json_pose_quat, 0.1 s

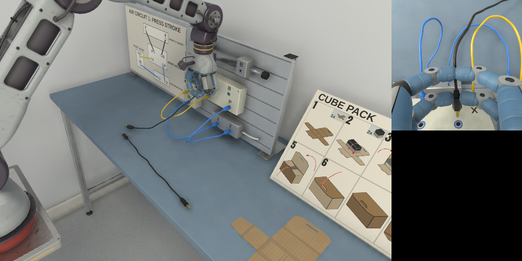R 941 -23 179, 0 -1 -100, 2 100 -1, 0, tips 19 -6 131, 18 5 131, -18 11 129, -18 -12 129. Base. Camera 333 -640 635, 57 59 -57, 74 -67 5
{"arm": {"position": [0.941, -0.023, 0.179], "rotation": [0.002, -0.012, -1.000, 0.003], "gripper": 0.000, "thumb": [0.019, -0.006, 0.131], "index": [0.018, 0.005, 0.131], "middle": [-0.018, 0.011, 0.129], "ring": [-0.018, -0.012, 0.129]}, "base": [0.000, 0.000, 0.000]}

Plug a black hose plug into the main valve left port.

{"arm": {"position": [0.950, -0.023, 0.180], "rotation": [0.004, -0.012, -1.000, 0.002], "thumb": [0.019, 0.016, 0.111], "index": [0.018, -0.027, 0.100], "middle": [-0.018, -0.019, 0.105], "ring": [-0.018, 0.019, 0.104]}}
